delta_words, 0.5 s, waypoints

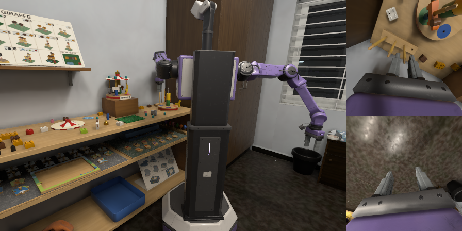R 925 468 1101, 0 100 0, -13 0 99, 60. L -127 196 1726, 0 100 0, -36 0 -93, 24. Base. Camera 1120, 1 24 97, 100 -3 0

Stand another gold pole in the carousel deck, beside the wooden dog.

R right 0 L down 20 tipaway 0 B500500500
